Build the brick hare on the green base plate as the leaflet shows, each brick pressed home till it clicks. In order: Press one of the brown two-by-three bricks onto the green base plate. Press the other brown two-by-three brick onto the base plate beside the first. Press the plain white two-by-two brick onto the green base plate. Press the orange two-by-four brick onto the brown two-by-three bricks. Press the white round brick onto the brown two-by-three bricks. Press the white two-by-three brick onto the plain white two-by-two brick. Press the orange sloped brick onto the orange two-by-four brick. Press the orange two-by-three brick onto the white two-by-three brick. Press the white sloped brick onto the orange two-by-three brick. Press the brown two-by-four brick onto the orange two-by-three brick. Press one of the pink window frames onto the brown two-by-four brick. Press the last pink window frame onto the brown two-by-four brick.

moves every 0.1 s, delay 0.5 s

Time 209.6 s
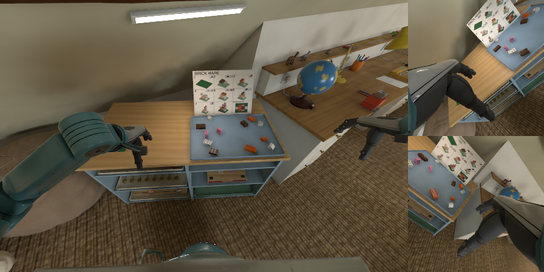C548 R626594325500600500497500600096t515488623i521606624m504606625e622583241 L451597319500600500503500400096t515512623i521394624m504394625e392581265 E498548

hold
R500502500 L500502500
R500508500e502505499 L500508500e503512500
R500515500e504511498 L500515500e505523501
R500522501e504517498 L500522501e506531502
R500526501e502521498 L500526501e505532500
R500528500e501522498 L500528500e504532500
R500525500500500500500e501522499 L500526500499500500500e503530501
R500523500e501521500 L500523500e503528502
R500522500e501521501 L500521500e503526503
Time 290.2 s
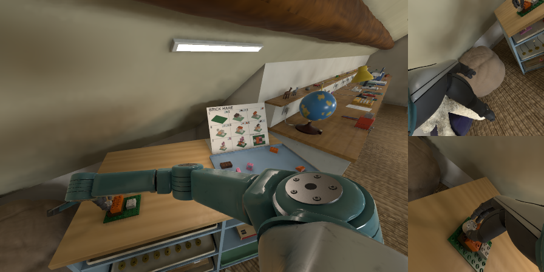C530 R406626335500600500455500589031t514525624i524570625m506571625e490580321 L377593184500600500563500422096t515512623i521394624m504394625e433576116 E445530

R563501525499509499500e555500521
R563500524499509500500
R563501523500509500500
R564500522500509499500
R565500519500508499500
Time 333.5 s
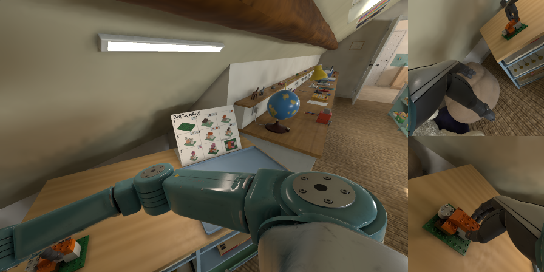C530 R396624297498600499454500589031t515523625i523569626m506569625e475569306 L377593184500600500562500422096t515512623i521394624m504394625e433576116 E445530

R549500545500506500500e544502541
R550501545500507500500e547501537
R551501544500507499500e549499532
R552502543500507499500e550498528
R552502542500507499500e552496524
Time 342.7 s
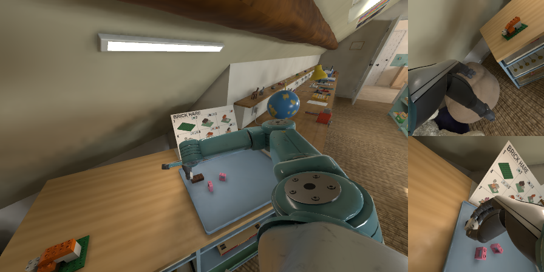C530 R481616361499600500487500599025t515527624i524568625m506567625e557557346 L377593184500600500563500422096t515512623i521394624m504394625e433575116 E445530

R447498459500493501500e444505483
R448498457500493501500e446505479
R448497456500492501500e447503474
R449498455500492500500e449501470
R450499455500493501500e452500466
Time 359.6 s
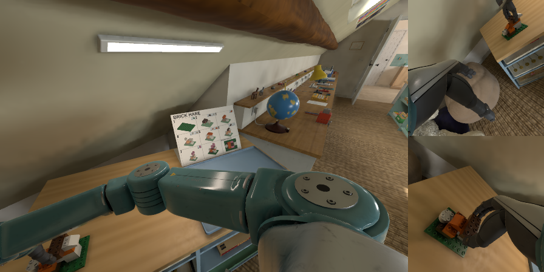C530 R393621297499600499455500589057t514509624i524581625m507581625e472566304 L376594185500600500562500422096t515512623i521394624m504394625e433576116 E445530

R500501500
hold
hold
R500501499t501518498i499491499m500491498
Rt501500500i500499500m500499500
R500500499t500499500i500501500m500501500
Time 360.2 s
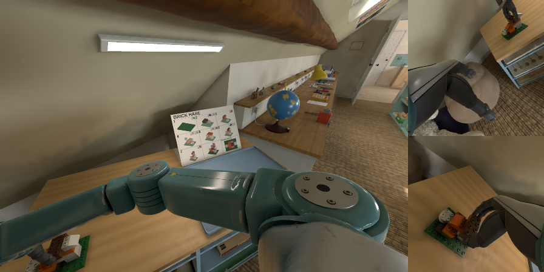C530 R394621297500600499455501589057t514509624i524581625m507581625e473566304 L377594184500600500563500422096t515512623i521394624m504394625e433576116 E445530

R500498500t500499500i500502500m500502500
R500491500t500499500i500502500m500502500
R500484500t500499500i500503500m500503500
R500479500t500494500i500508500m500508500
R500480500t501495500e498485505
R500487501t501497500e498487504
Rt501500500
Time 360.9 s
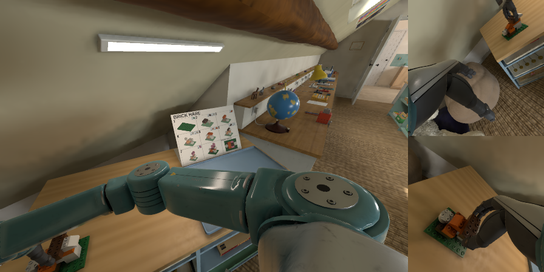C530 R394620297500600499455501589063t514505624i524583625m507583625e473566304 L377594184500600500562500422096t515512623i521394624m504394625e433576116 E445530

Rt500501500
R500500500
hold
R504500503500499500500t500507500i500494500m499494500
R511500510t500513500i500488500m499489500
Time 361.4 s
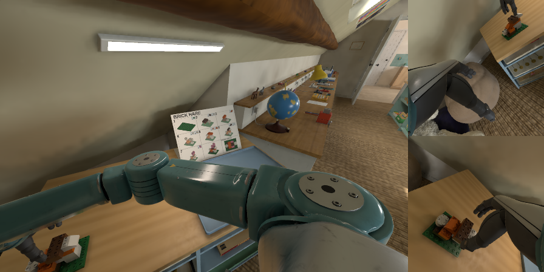C530 R394612297500600499455501589075t515501624i524591625m507591625e472560306 L377593184500600500563500422096t515512623i521394624m504394625e433576116 E445530

R522501521500498500500t500513500i500487500m500488500
R534501532500497500500t500512500i500488500m500488500
R544501540500497500500t500510500i500489500m500488500e541502550
R549500544500497499500t500509500i500495500m500495500e548499550
R552501544t500502500i500496500m500495500e552499545
R552503544500499499500t500502500i500498500e555499539
R553503543m500499500e558498533
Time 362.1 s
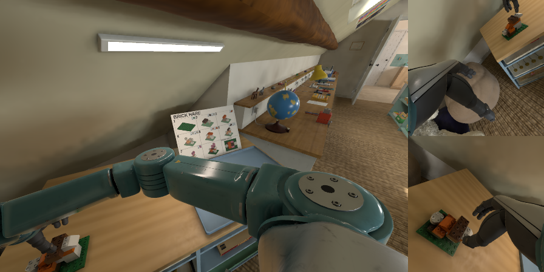C530 R398612301500600499453501588054t515512624i524580625m506581625e476561313 L377593184500600500562500422096t515512623i521394624m504394625e433576116 E445530

R554503542500501499500t501510498i499495499m500496499e559497527
R555503540500504500500t499500500i500499500m501500500e559495522
R555504539500506500500t500506499i500497499m500496499
R557504537500507499500t499497501i500502501m500501501
R558503536500509499500
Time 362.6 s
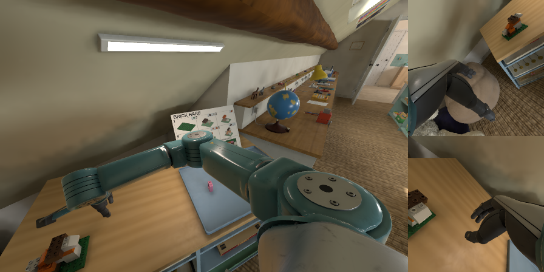C530 R423612323500600500450500586034t515522624i524570625m506570625e501562337 L377594184500600500562500422096t515512623i521394624m504394625e433576116 E445530

R559503534500511499500
R559503533500513500500m500501500
R560503531500515500500
R561503529500517500500
R562503527500518499500
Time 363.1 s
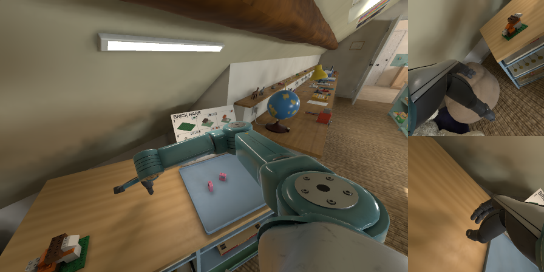C530 R452614344500600500456500590025t515527624i524567625m507567625e532559348 L377593184500600500562500422096t515512623i521394624m504394625e433575116 E445530

R562503526500519499500
R563503526500520499500
R563503525500521500500
R559505522500520500500
R549508518500518500500
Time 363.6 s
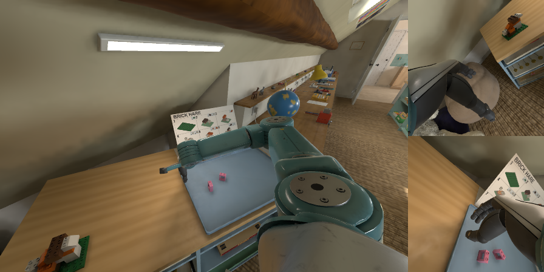C530 R483615361499600500479500598030t515524624i524569626m507569625e561554345 L377593184500600500562500422096t515512623i521394624m504394625e433576116 E445530

R534510512500513499500
R518510507500507499500
R507508502
hold
hold
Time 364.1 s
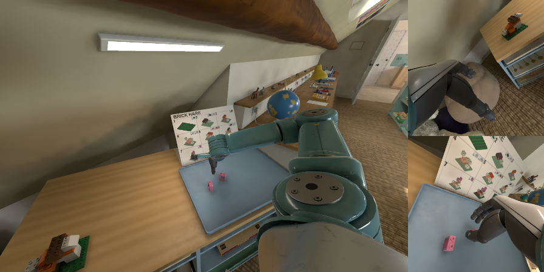C530 R516617373499600500514500599030t515524624i524569626m507569625e581544336 L377593184500600500562500422096t515512623i521394624m504394625e433575116 E445530

hold
hold
hold
R499500500
hold
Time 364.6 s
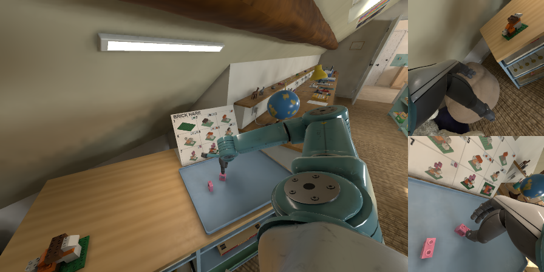C530 R525621377500600500526500596030t515524624i524569626m507569625e583543334 L377593184500600500563500422096t515512623i521394624m504394625e433575116 E445530

hold
hold
R499506499t500502500i500498500m500499500
R499513499500501500500t501508499i500495499m500496499
R499518499t500502500i500497500m500499500
R500518500t501508498i500495499m500496499
R500514500t500499500i500501500m500499500
R500510500
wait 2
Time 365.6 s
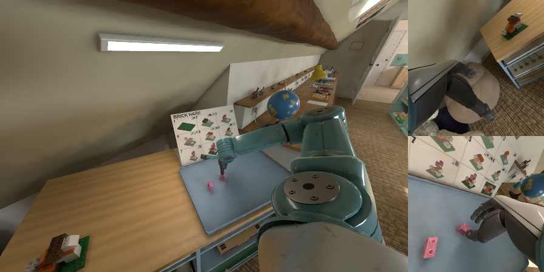C530 R525624377500600500527500596026t515526624i524567626m507568625e582544335 L377593184500600500563500422096t515512623i521394624m504394625e433575116 E445530

R500500500
hold
hold
Rt500503500i500495500m500496500
hold
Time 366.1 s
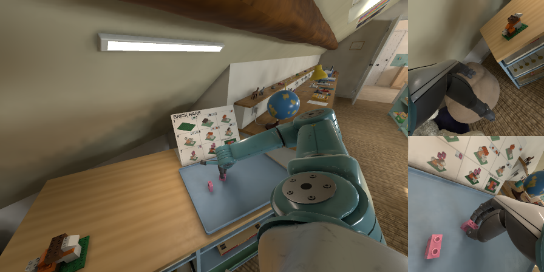C530 R525630376500600500527500596023t515528624i524566625m506566625e580546337 L377593184500600500563500422096t515512623i521394624m504394625e433575116 E445530

Rt500503500i500495500m500496500
Rt500503501i500495500m500496501
Ri500495500m500496501
Rt500504500i500494500m500495500
Rt500504499i500498499m500498499
Rt501513496i499495498m499495497
Rt502520493i498492497m499492496
Rt502522492i498490496m499491495
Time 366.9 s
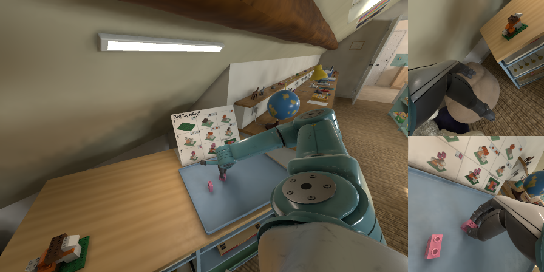C530 R525630376500600500527500596015t515531624i524561626m506561625e580546337 L377593184500600500562500422096t515512623i521394624m504394625e433575116 E445530

Ri498489495m500490495
Ri498488496
Ri498489496
Rm499490496
hold
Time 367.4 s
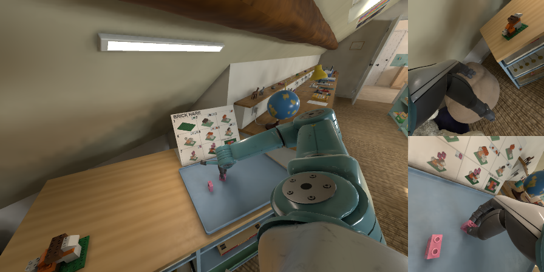C530 R525630376500600500527500596011t516533624i524559626m506559625e580546337 L377593184500600500563500422096t515512623i521394624m504394625e433575116 E445530

R500499500
R500493500
R500485500
R498474500
R492466499500499500500
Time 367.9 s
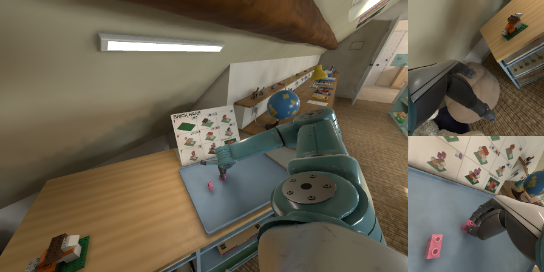C530 R525630376500600500527500596010t516533624i524558625m507559625e580546337 L377593184500600500563500422096t515512623i521394624m504394625e433575116 E445530

R478469497500497500500
R462477495500495500500
R447486493500493500500
R438491492500491500500e457517523
R434494490500491500500e449515522
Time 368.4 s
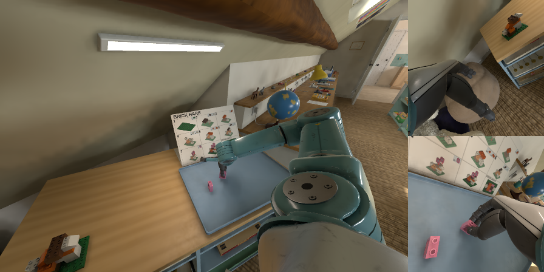C530 R524624377500600500527500596010t515533624i524558625m507559625e582544336 L377593184500600500563500422096t515512623i521394624m504394625e433575116 E445530

R432492489500491500500e446513519
R434495485499491500500e446514514
R434494483500491501500
R435494480500490501500
R436494477500490501500
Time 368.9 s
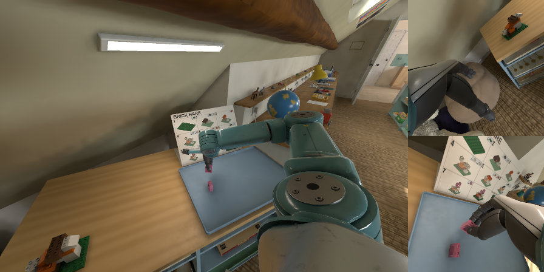C530 R504613374500600500517501598010t515533624i524558625m507559625e571549342 L377593184500600500563500422096t515512623i521394624m504394625e433575116 E445530

R438494474500491501500
R440493471500491501500
R442493468500490500500e447500489
R443494464500490500500e448498485
R445494461500490501500e451498482
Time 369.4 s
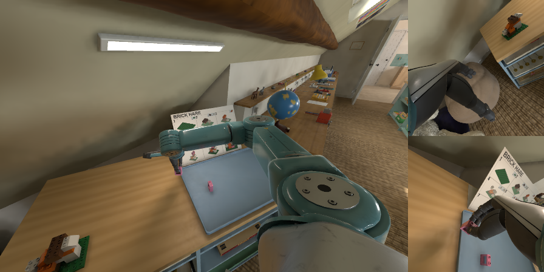C530 R469610366500600499501501600010t515533624i524558625m507559625e542555348 L377593184500600500563500422096t515512623i521394624m504394625e433575116 E445530

R448494458500491501500e452499478
R450494456500491501500e453498474
R451494453500491501500e455498471
R453496451499491501500e457498467
R455497450499491500500e459497464
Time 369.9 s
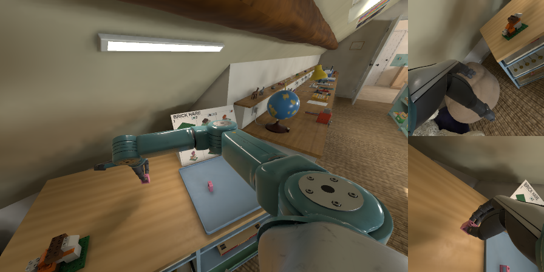C530 R438607350500600499484501599010t515533624i524558625m507559625e513557344 L377593184500600500563500422096t515512623i521394624m504394625e433575116 E445530

R457498450500491500500e462497460
R459501451500491501500e465498458
R466505459500493501500
R476509470500495501500
R487512484500497501500
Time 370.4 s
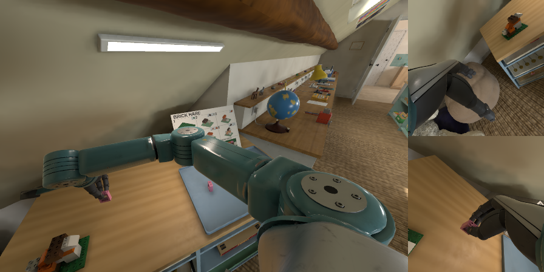C530 R412604326499600498468502595010t515533624i524558625m507559625e489556330 L377594184500600500563500422096t515512623i521394624m504394625e433575116 E445530

R495511494
R499506499
R500502500
hold
hold
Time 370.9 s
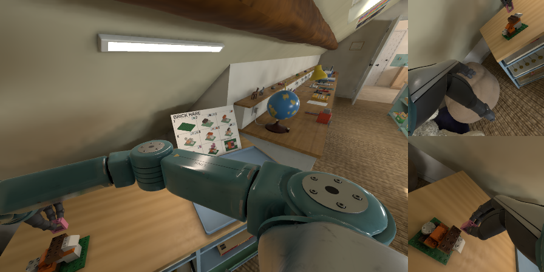C530 R393605304500600498455502589010t515533624i524558625m507559625e473556310 L377594184500600500563500422096t515512623i521394624m504394625e433575116 E445530

hold
hold
R499503499501500499500
R499505498501501499500
R499506498501501499500
R500504500
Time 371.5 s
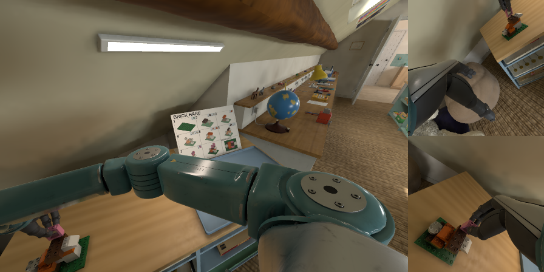C530 R391608302499600498454502589010t515533624i524558625m507559625e472557308 L377594184500600500563500422096t515512623i521394624m504394625e433575116 E445530

hold
R500501500
hold
hold
hold
hold
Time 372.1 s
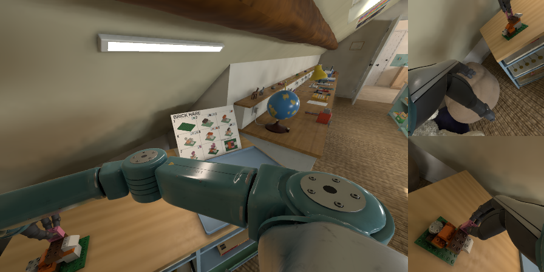C530 R391610302500600499455501589010t515533624i524558625m507559625e471558306 L377594184500600500563500422096t515512623i521394624m504394625e433576116 E445530

R499500500
hold
R500502500
R500503500
R500504500
R500506500
R500506500
R500505500
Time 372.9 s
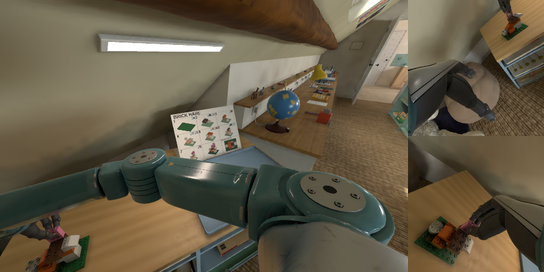C530 R391610302501600499455501589010t515533624i524558625m507559625e471558305 L377594184500600500563500422096t515512623i521394624m504394625e433575116 E445530

R501506499
R501506499
hold
R501504499
R500503500
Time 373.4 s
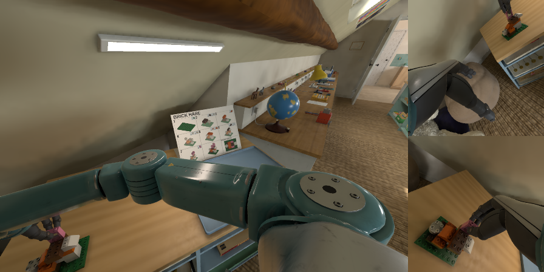C530 R391611302500600499455501589010t515533624i524558625m507558625e471559305 L377594184500600500562500422096t515512623i521394624m504394625e433576116 E445530

R500502500
hold
R500502500
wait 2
R500501500t501511497i499494498m499495498
Rt500501500i500499500m500499500
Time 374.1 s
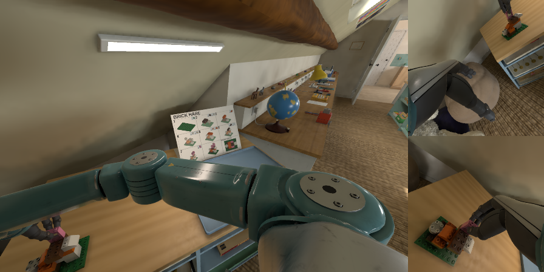C530 R391611302500600499455501589010t515533624i524558625m507558625e471559305 L377594184500600500563500422096t515512623i521394624m504394625e433576116 E445530

R500500500t500499500i500501500m500501500
R500499500t500499500i500502500m500502500
R500494500t500498500i500502500m500502500
R502488501t500498500i500503500m500503500
R509482505500497500500t500492500i500509500m500509500
R519480510500493500500t500494500i500508500
R534485518500488500500m500505500e530493548
R546492524500485500500
R555499528500482500500
R557503529500481499500
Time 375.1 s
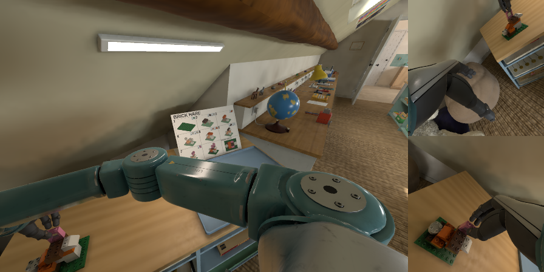C530 R392608302500600499455501589018t515530625i524562626m507562626e471558306 L377594184500600500562500422096t515512623i521394624m504394625e433575116 E445530

R558507529500480499500e567501544
R558508529499480499500e572498537
R558510529499481499500e576498529
R558510530500481499500e577497520
R557510530500481499500e578494512
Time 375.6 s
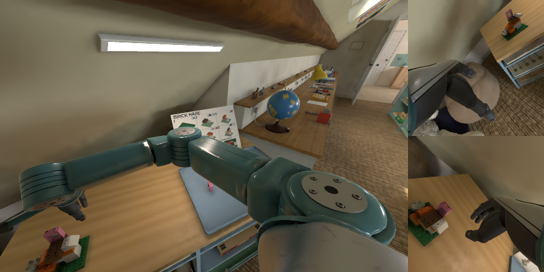C530 R413603313500600500434500575030t515524625i524569626m507569626e489556330 L377594184500600500562500422096t515512623i521394624m504394625e433576116 E445530

R557510529499481500500
R557510529499481500500
R557509529500481500500
R557509530500481499500
R557509530500481500500
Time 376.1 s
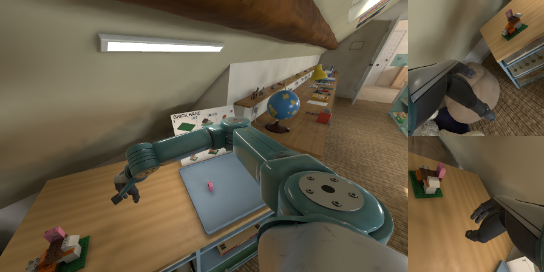C530 R443607328500600500412500548030t515524625i524569626m507569626e527556347 L377594184500600500562500422096t515512623i521394624m504394625e433576116 E445530

R557510530500480500500
R557510530500480500500
R556510529500480500500
R554509528500481500500
R546511523500483500500
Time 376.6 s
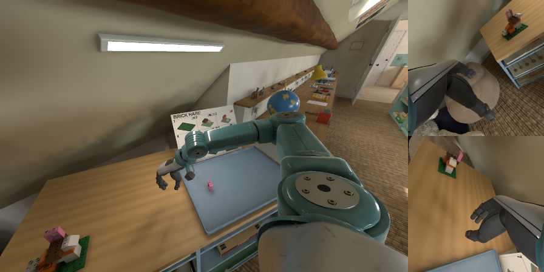C530 R472611343500600500401500516030t515524625i524569626m507569626e564550345 L377593184500600500562500422096t515512623i521394624m504394625e433576116 E445530

R535513517500487500500
R521512510501492500500
R510510505501496499500
hold
hold
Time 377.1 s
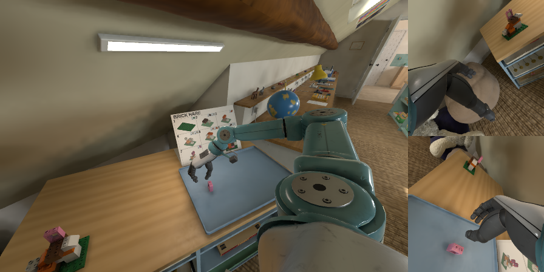C530 R501616358500600500402500482030t515524625i524569626m507569626e583544335 L377593184500600500562500422096t515512623i521394624m504394625e433575116 E445530

hold
R501507500t500502500i500499500m500499500
R503514501t500506499i500497499m500497499
R503518501t500503500i500497500
R501517500t500505499i500497499m500497499
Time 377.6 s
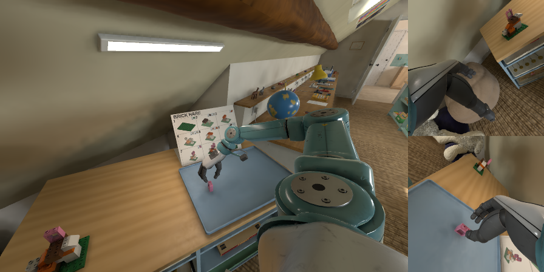C530 R509621362500600500404500472030t515524625i524569626m507569626e584544334 L377593184500600500563500422096t515512623i521394624m504394625e433575116 E445530

R500514500t500499500i500499500m500499500
R500510500
R500505500
R500502500
hold
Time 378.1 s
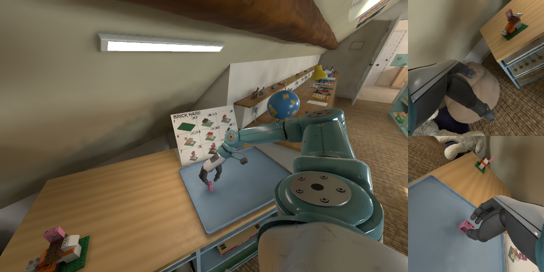C530 R510627362500600500404500472024t515528624i524567625m507567625e583545335 L377593184500600500562500422096t515512623i521394624m504394625e433575116 E445530

hold
hold
Rt500504500i500496500m500496500
hold
Rt500504500i500495500m500495500
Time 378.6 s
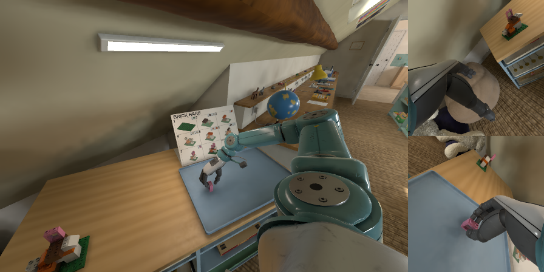C530 R510630363500600500404500472024t515527624i524566625m507566625e581546336 L377593184500600500563500422096t515512623i521394624m504394625e433575116 E445530

Rt500504500i500495500m500495500
Rt500504500i500495500m500495500
Rt500499500i500497500m499500500
Rt501507498i499497499m500498499
Rt501516495i498495498m500494497
Rt502522492i498492496m500491495
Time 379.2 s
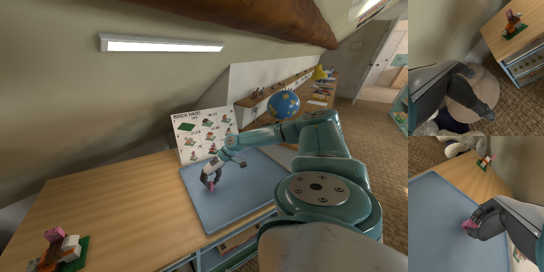C530 R510630363500600500404500472015t515531624i524561625m507561625e581546336 L377593184500600500563500422096t515512623i521394624m504394625e433575116 E445530

Rt502519493i498491496
Rt502519493i498489496m499490495
Rm499490496
hold
hold
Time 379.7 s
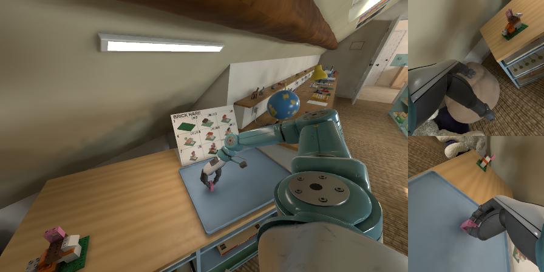C530 R510630363500600500404500472011t515534624i524560625m507560625e581546336 L377593184500600500563500422096t515512623i521394624m504394625e433575116 E445530

R500493500
R499486500
R498475499
R495467498500501500500
R484466494499505500500e507499496
